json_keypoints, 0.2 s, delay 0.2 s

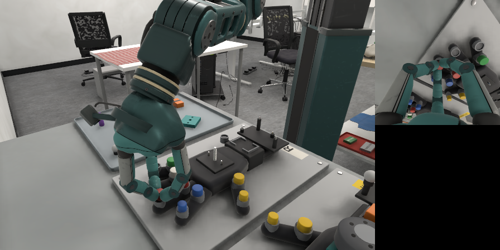R 301 558 60, 0 0 -100, -64 -77 0, 5, tips 0 -6 150, 11 6 152, -12 7 152. Base. Camera 211 845 332, 12 -88 -47, -99 -12 -3
{"arm": {"points": [301.0, 558.1, 180.4, 308.8, 567.3, 60.4, 293.0, 548.1, 60.4], "thumb": [0.0, -5.7, 150.3], "index": [11.1, 6.4, 152.3], "middle": [-11.8, 6.8, 151.8]}, "base": [0.0, 0.0, 0.000]}

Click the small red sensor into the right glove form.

{"arm": {"points": [301.0, 558.3, 184.7, 312.5, 571.9, 64.7, 289.5, 544.0, 64.7], "thumb": [0.0, 10.6, 139.9], "index": [-19.2, -7.0, 130.9], "middle": [17.6, -5.6, 131.4]}, "base": [0.1, 0.0, 0.000]}
